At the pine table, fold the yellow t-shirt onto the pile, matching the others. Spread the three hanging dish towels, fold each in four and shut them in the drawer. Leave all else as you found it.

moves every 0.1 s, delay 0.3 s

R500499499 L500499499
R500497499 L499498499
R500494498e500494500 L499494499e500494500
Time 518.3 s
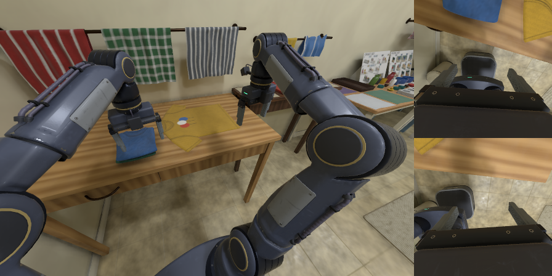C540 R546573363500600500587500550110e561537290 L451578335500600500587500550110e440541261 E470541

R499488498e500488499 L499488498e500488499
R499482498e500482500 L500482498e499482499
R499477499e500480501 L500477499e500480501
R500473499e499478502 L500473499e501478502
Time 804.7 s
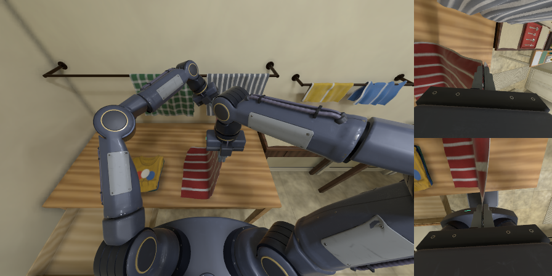C548 R516605317498600500600502500002e574533265 L516605391555583510583444500002e439567321 E500549

R516517498500500495500 L516516499500500503500
R516516498500500495500 L515516498500500503500
R516516498500500495500 L515516498
R516517499500500495500 L515517499501500502500
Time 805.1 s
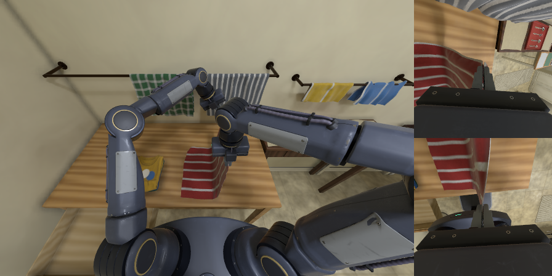C548 R524613317507600500600493500002e574533265 L524613391551585511586449500002e445568323 E500549

R515517499500500495500 L515517499501500502500
R515517499500500495500 L516517499500500503500
R515517498500500495500 L516517499500500503500
R515517498500500495500 L515516499
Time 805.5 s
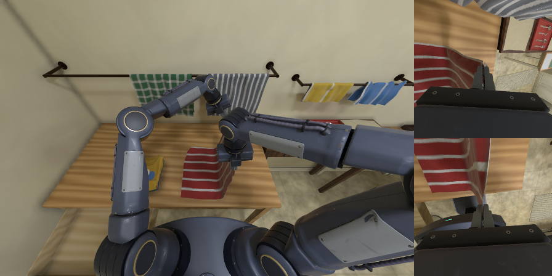C548 R531620317514599500599486500002e574533266 L530620391548587511587451500002e450571325 E500549

R514515499500500496500 L513515499501500502500
R511513499500500496500 L511513499
R509510499500500497500 L508509499500500502500
R506507499501500498500 L506507498
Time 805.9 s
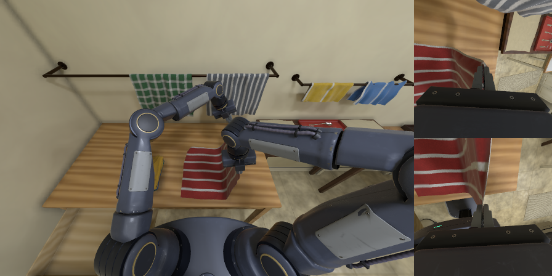C548 R537627317520598500598480500002e573533268 L537627391546588510589454500002e456574327 E500549

hold
R500500498500500499500
hold
hold
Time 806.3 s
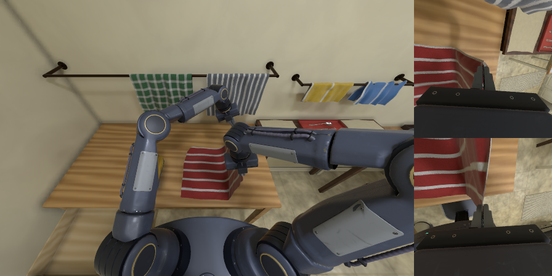C548 R540632317524597500597476500002e573533269 L540632391543589510590456500002e460576328 E500549

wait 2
L499499500
R499500499
hold
L499499499
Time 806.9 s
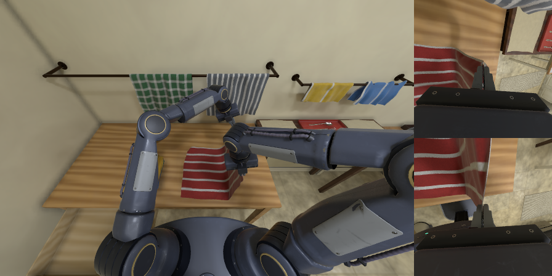C548 R540631317524597500597476500002e572533270 L540632391544589510590456500002e461576328 E500549

hold
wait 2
R496501499 L496501499
R492504499500500499500 L493504499499500500500e492505502
R488506499500500497500 L488506500
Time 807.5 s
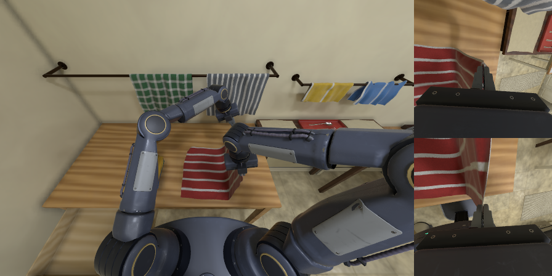C548 R540632317524597500597476500002e572533270 L540632391544589510590456500002e461576328 E500549

R486508500500500497500 L485508500498501499500
R484510500500500497500 L483509500498501499500
R483511500500500497500 L483511500498501499500
R482511499500500496500 L483511499498501499500
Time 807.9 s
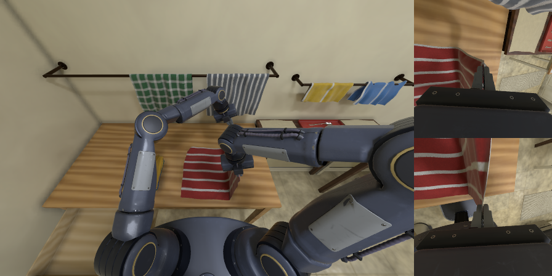C548 R537633317526597500597474500002e570533273 L538633391544589509590456500002e458577329 E500549

R483511499500500497500 L483511499
R483511499500500497500 L483511499
R483512499500500497500 L483511499
R483512499500500497500 L483511499
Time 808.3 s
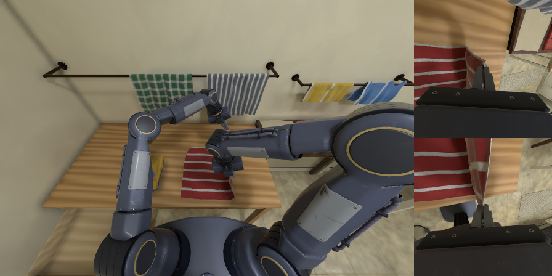C548 R530638318531595500595469500002e562534280 L530638391546589506589454500002e452579330 E500549

R483512498500500497500 L482512499500501500500
R483512499 L483512499
R483512499500500498500 L484512499500500499500
R484512499500500497500 L484512500
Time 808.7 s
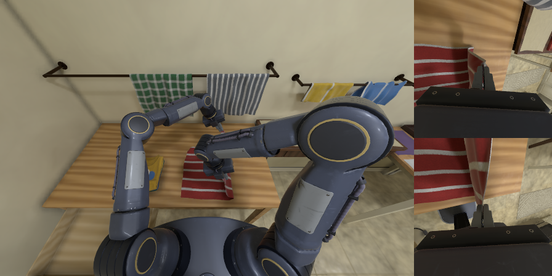C548 R524643318535594500594465500002e553536286 L524643391546589506589454500002e446579330 E500549

R484512498501500497500 L484512499
R485513499501500497500 L484512499
R485513499500500497500 L484513499
R485513499499500497500 L485513499
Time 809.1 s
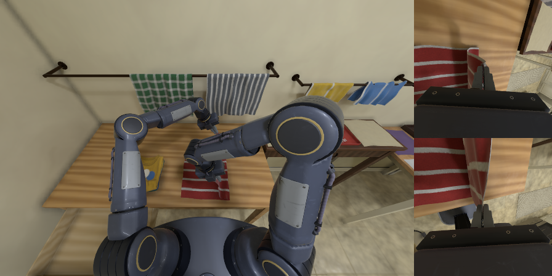C548 R516649318539592500592461500002e544539291 L516649392547588505588453500002e440581329 E500549

R485513499500500498500 L485513499500500499500e487510501
R485514499500500498500 L486513499e486512501
R486514499500500498500 L486514499e488511501
R486514498500500498500 L486514499e490508500
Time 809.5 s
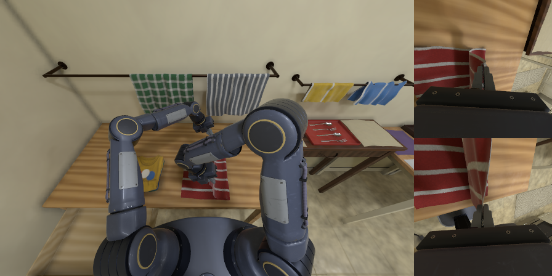C548 R511654318542591500591458500002e534543295 L511654391547588505588453500002e436583329 E500549

R486514499500500498500 L486514499500500499500e490508500
R487515499500500497500 L486514499
R487515499 L486515500
R487515499501500498500 L487515499
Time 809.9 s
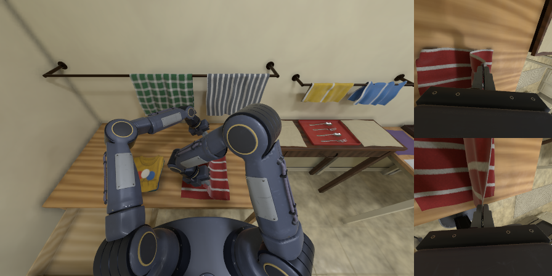C548 R505659318545589500589455500002e526548298 L505660391548588505588452500002e430586329 E500549

R487515499500500498500 L487515499500500499500
R487515499500500497500 L487515499
R487515499 L486515500
R487515498500500498500 L487514499
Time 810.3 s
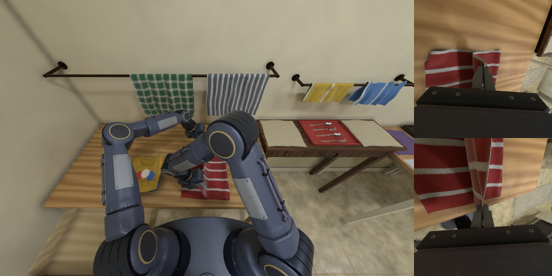C548 R499666318548588500588452500002e518554300 L499666391549587505587451500002e426590329 E500549

R487515498500500498500 L487514499501500499500
R487515499500500497500 L487515499
R487515499500500497500 L487515499500500499500
R488515499 L488515500
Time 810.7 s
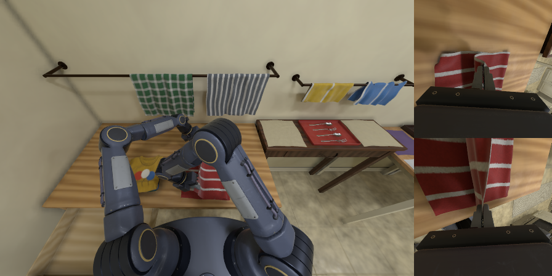C548 R492673318552586500586448500002e510561302 L492673391550587505587450500002e422593328 E500549

R488515499500500498500 L488515500500500499500
R488516499500500498500 L488515499
R488516499500500497500 L487514499
R489514499 L488513499500500499500
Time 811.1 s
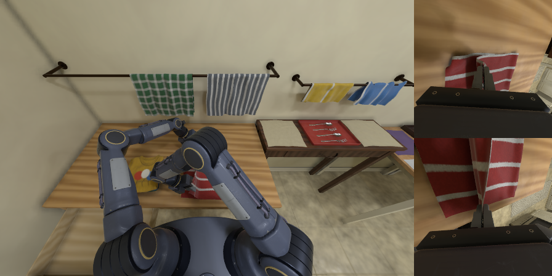C548 R487679318555584500584445500002e503569302 L488679391551586505586449500002e419598328 E500549

R491512499500500498500 L491512499
R493509499 L493509499
R496506499 L496505500
L498502499
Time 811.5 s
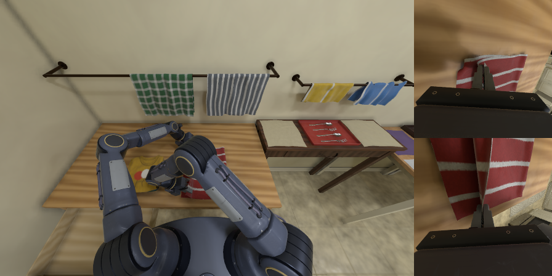C548 R482686318558582500582442500002e496577302 L482686391553585505585447500002e416602327 E500549

R500500499 L500501499
hold
R500500499500500499500
hold
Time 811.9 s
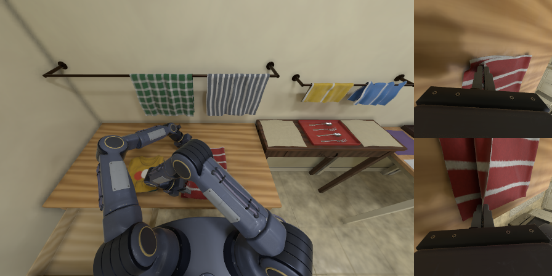C548 R480688318558581500581442500002e494581302 L480688391553585505585447500002e415605327 E500549

hold
hold
hold
R502499499 L502499499
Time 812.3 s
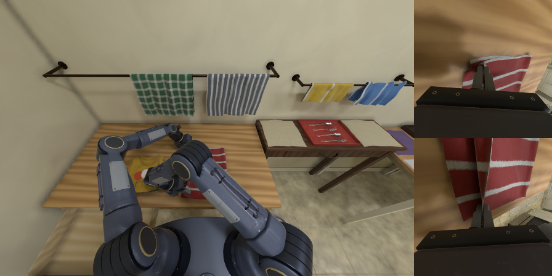C548 R480688318559581500581441500002e494582302 L480689391553585505585447500002e415605327 E500549

R503499499
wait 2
L501499500
hold
L501499499500500500510
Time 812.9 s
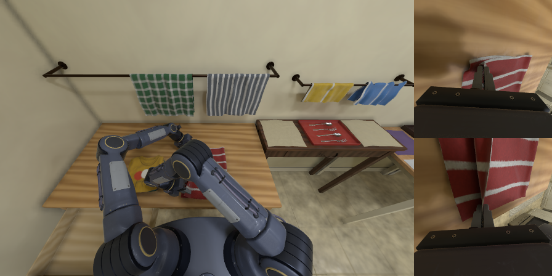C548 R480688318559581500581441500002e494581302 L480689391553585505585447500002e415605327 E500549

L501499499500500500504
L501499499500500500507
L501498499
L501498499500500500511
L501498499
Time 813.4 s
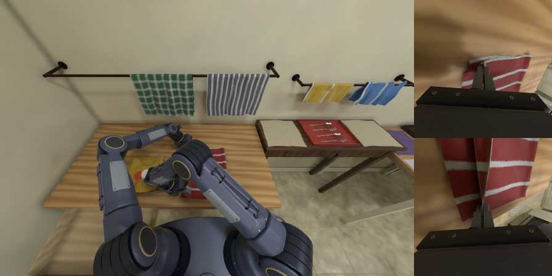C548 R480688318559581500581441500002e494581302 L480689392553585505585447500008e415605327 E500549

hold
hold
L501499499501500500504
hold
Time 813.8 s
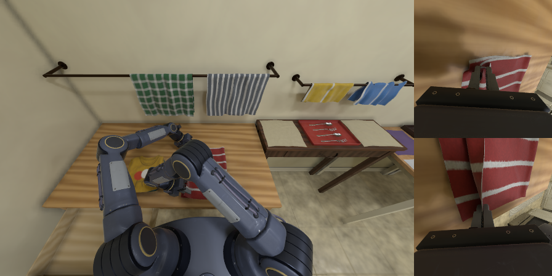C548 R480688318559581499581441500002e494581302 L480688392553585505585447500014e415605327 E500549

hold
hold
L500498499500500501500
L499496499500500502500e500500500
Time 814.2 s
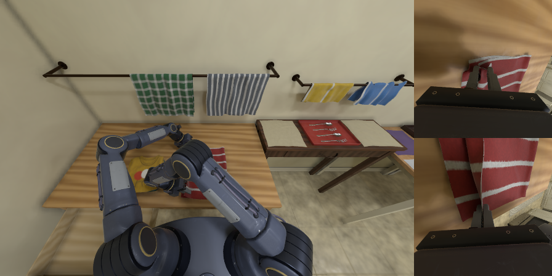C548 R480688318559581499581441500002e494581302 L480688392553585505585447500018e415604327 E500549

L498494499499500503503
L497492499499500504500
L497491500500500505500
L496490499500500505500
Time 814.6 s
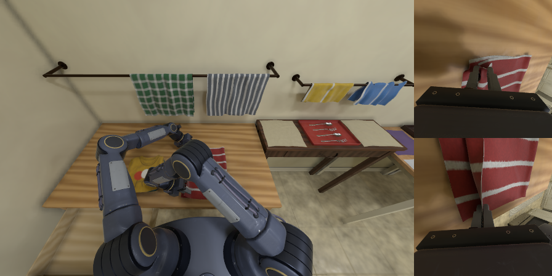C548 R480688318559581499581441500002e494581302 L480688392552585505585448500018e415604327 E500549

L496491499499500505500
L496491499499501505500
L498492499500501505500
L498495499
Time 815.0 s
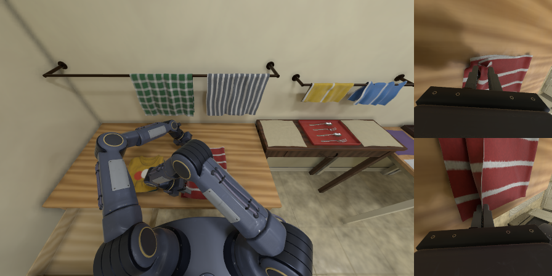C548 R480688318559581499581441500002e494581302 L478684392547588505588453500021e416600327 E500549

L499496499500500502500
hold
hold
hold
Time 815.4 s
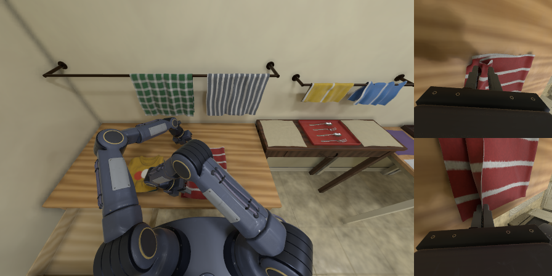C548 R480688318559581499581441500002e494581302 L477682392542591504591458500021e418596327 E500549

L502500498499498501500
L503499497498495501500
L505499495498492502500
L505499494497489503497
